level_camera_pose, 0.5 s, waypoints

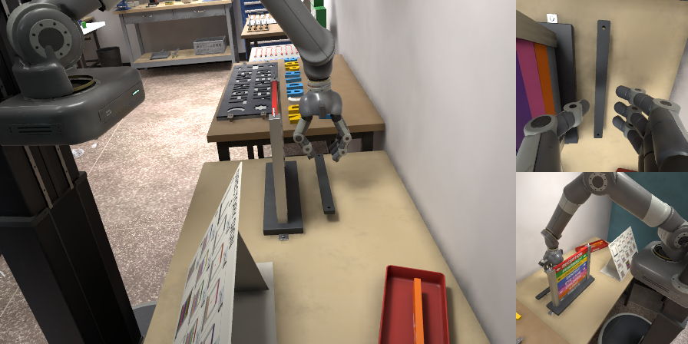R 134 497 1000, 4 100 0, 100 -4 -4, 42, tips 0 -33 175, 30 32 178, 0 32 178, -30 31 178. Base. Camera 623, -5 48 88, 100 9 0
R534624500504600500600496496042t500500500i500500500m500500500r500500500 B500500500

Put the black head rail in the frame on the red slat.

R533637500504600500600496496042
